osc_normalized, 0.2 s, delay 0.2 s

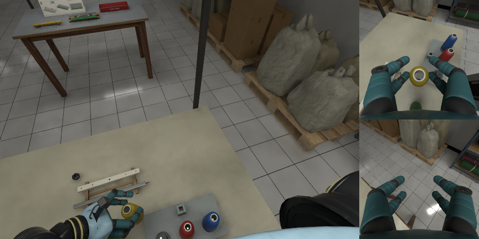R 180 -612 394, 46 -59 -66, -79 -61 0, 55, tips 19 -36 131, 19 36 131, -19 36 131, -19 -36 131. L 283 62 235, 24 -71 -66, -95 -32 0, 36, tips 19 26 131, 19 -26 131, -19 -27 131, -19 27 131. Base. Camera 122 -27 783, 59 -22 -78, -35 -94 0

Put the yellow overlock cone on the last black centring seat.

[-0.002, -0.001, 0.000, 0.000, 0.000, 0.000, 0.00, 0.000, 0.000, 0.000, 0.000, 0.000, 0.000, 0.000, 0.000, 0.000, 0.000, 0.000, 0.000, -0.140, -0.095, -0.019, 0.005, 0.010, -0.113, 0.35, 0.000, 0.000, 0.000, 0.000, 0.000, 0.000, 0.000, 0.000, 0.000, 0.000, -0.007, 0.005, 0.000, 0.000, 0.000]
